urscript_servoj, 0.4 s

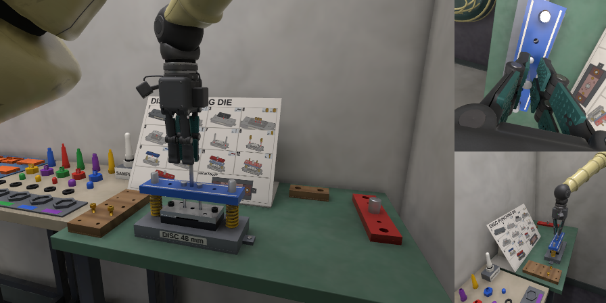R joints 160 46 21 127 -58 -62 -32, 556 -296 972, 0 1 -100, 98 -21 0, 13. Torso joints 523. Base. Camera 21 -428 1114, 97 8 -24, 8 -100 0
servoj([2.7920, 0.7984, 0.3642, 2.2245, -1.0058, -1.0872, -0.5661])
rq_move(225)
set_torso([0.523])
set_base([0.000, 0.000, 0.0000])

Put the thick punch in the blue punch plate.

servoj([2.7790, 0.7944, 0.3562, 2.2320, -1.0212, -1.0654, -0.5573])
rq_move(255)
set_base([0.000, 0.000, -0.0002])
